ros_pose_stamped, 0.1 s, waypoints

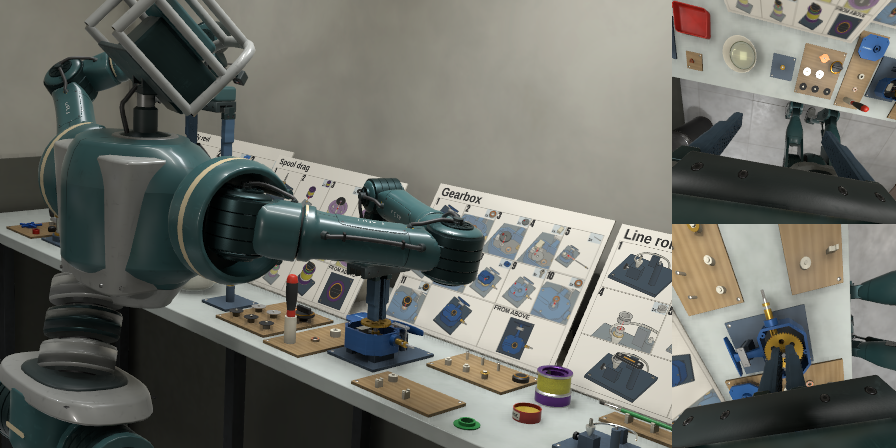R 426 -122 888, 1 0 -100, -100 -2 -1, 7. L 330 276 1131, 0 0 -100, 0 -100 0, 110. Base. Camera -811 -1435 1416, 64 74 -20, 76 -64 5
right_pose: {position: {x: 0.4261, y: -0.1220, z: 0.8876}, orientation: {x: -0.714, y: 0.700, z: -0.004, w: 0.001}}
right_gripper: {position: 0.0066}
left_pose: {position: {x: 0.3305, y: 0.2757, z: 1.1312}, orientation: {x: 1.000, y: 0.000, z: 0.000, w: 0.000}}
left_gripper: {position: 0.1100}
base: {forward: 0.0000, left: 0.0000, turn_left: 0.000}

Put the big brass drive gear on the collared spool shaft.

right_pose: {position: {x: 0.4260, y: -0.1221, z: 0.8857}, orientation: {x: -0.714, y: 0.700, z: -0.001, w: 0.003}}
right_gripper: {position: 0.0000}
left_pose: {position: {x: 0.3306, y: 0.2763, z: 1.1313}, orientation: {x: 1.000, y: 0.000, z: 0.000, w: 0.000}}
base: {forward: -0.0007, left: 0.0000, turn_left: 0.000}
